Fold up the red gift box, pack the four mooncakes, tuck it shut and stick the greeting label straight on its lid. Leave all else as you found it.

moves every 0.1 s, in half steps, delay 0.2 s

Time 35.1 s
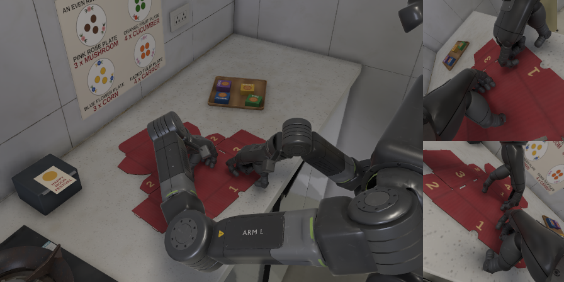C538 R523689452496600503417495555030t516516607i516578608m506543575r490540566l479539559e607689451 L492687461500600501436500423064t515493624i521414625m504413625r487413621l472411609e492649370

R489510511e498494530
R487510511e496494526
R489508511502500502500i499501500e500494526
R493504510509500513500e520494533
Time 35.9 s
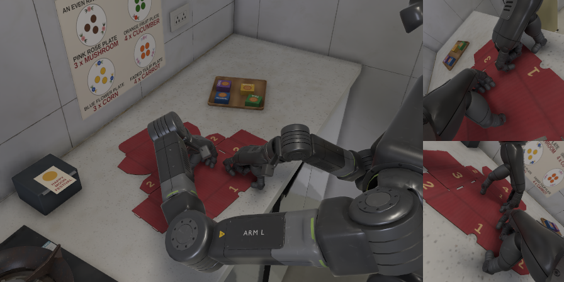C538 R521691454485598510418482554033t516513608i516579608m506543575r490540566l479539559e612687463 L493687460499600501436500423064t514493624i521414625m504413625r487413621l472411609e492649370

R496472506522500533500t499504499
R492462508517500525500
R489462509t499505498
R500482498496500496500
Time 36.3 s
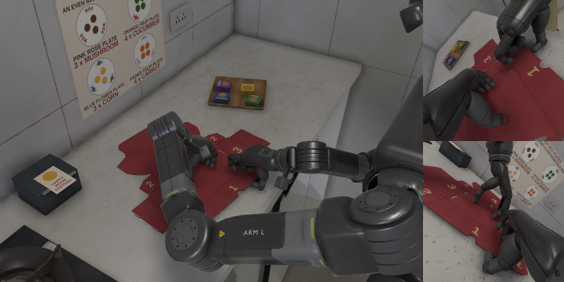C538 R520686454464590524424457549033t516513608i516579608m506543575r490540566l479539559e620688464 L492687461499600501436500423064t514493624i520414625m504414625r487413621l472411609e492649370

R511506489485500479500t499506497
R511532487480500469500t500501499e475500488
R504540496480500469500t500498501e474498494
R498528502487500481500
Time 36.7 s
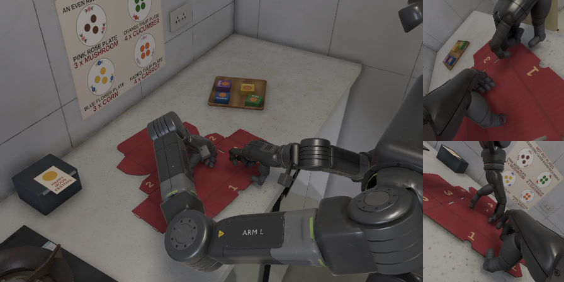C538 R522685453470594519422465551028t515518606i516579608m506543575r490540566l479539559e616688462 L492687461500600501436500423064t515493624i520414625m504414625r487413621l472411609e492649370

R498510502
hold
hold
hold
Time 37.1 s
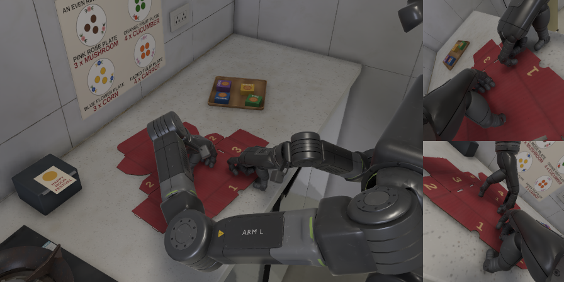C538 R522690452481597512419478554030t515516607i516579608m506543575r490540566l479539559e614688462 L492687461500600501436500423064t515493624i520414625m504414625r487413621l472411609e492649370

hold
R500500500
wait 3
R496504504496500492500
R494510508491498483500
R491514510487498481500
